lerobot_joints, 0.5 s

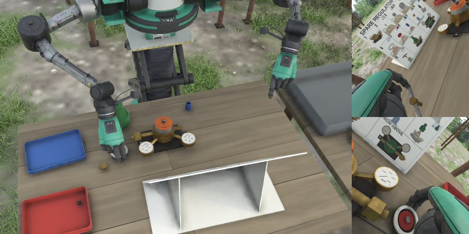R joints 87 70 -91 109 54 -54 50, 550 -289 24, 0 0 -100, 100 1 0, 54, tips 15 9 124, 24 78 125, 6 78 125, -10 40 58, -21 40 53. L joints 74 78 -57 110 91 -64 -5, 505 288 142, -1 0 -100, -82 58 1, 43, tips 15 -8 125, 15 -85 125, 6 -45 63, -10 -43 56, -22 -42 51. Torso joints 225. Base. Camera 1217 -322 982, -61 21 -76, 29 96 4
{"right_j1.pos": 87.4, "right_j2.pos": 70.3, "right_j3.pos": -91.0, "right_j4.pos": 108.9, "right_j5.pos": 54.4, "right_j6.pos": -53.6, "right_j7.pos": 50.4, "right_grip.pos": 56, "right_thumb_x.pos": 14.9, "right_thumb_y.pos": 9.3, "right_thumb_z.pos": 124.5, "right_index_x.pos": 23.8, "right_index_y.pos": 78.4, "right_index_z.pos": 125.3, "right_middle_x.pos": 6.2, "right_middle_y.pos": 77.9, "right_middle_z.pos": 125.1, "right_ring_x.pos": -9.6, "right_ring_y.pos": 40.5, "right_ring_z.pos": 57.7, "right_little_x.pos": -21.3, "right_little_y.pos": 39.9, "right_little_z.pos": 52.7, "left_j1.pos": 74.2, "left_j2.pos": 77.9, "left_j3.pos": -57.4, "left_j4.pos": 110.4, "left_j5.pos": 91.5, "left_j6.pos": -63.5, "left_j7.pos": -4.5, "left_grip.pos": 44, "left_thumb_x.pos": 15.3, "left_thumb_y.pos": -7.6, "left_thumb_z.pos": 124.7, "left_index_x.pos": 14.9, "left_index_y.pos": -85.5, "left_index_z.pos": 125.3, "left_middle_x.pos": 6.1, "left_middle_y.pos": -44.8, "left_middle_z.pos": 62.9, "left_ring_x.pos": -10.4, "left_ring_y.pos": -43.4, "left_ring_z.pos": 55.7, "left_little_x.pos": -21.9, "left_little_y.pos": -41.6, "left_little_z.pos": 51.1, "t1.pos": 225.1, "forward.pos": 0.0, "left.pos": 0.0, "turn_left.pos": 0.0}

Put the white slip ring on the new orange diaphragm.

{"right_j1.pos": 100.0, "right_j2.pos": 68.9, "right_j3.pos": -87.9, "right_j4.pos": 113.1, "right_j5.pos": 64.7, "right_j6.pos": -67.0, "right_j7.pos": 48.8, "right_grip.pos": 41, "right_thumb_x.pos": 15.3, "right_thumb_y.pos": 19.4, "right_thumb_z.pos": 123.4, "right_index_x.pos": 22.9, "right_index_y.pos": 73.2, "right_index_z.pos": 124.5, "right_middle_x.pos": 6.3, "right_middle_y.pos": 73.3, "right_middle_z.pos": 124.3, "right_ring_x.pos": -10.4, "right_ring_y.pos": 42.5, "right_ring_z.pos": 55.9, "right_little_x.pos": -21.4, "right_little_y.pos": 41.4, "right_little_z.pos": 51.0, "left_j1.pos": 74.5, "left_j2.pos": 78.0, "left_j3.pos": -57.1, "left_j4.pos": 110.5, "left_j5.pos": 91.7, "left_j6.pos": -63.9, "left_j7.pos": -4.5, "left_grip.pos": 29, "left_thumb_x.pos": 16.0, "left_thumb_y.pos": -20.6, "left_thumb_z.pos": 124.4, "left_index_x.pos": 16.4, "left_index_y.pos": -73.0, "left_index_z.pos": 125.4, "left_middle_x.pos": 6.1, "left_middle_y.pos": -44.9, "left_middle_z.pos": 62.8, "left_ring_x.pos": -10.6, "left_ring_y.pos": -43.7, "left_ring_z.pos": 55.4, "left_little_x.pos": -21.2, "left_little_y.pos": -40.9, "left_little_z.pos": 51.3, "t1.pos": 222.8, "forward.pos": 0.2, "left.pos": 0.0, "turn_left.pos": 0.0}
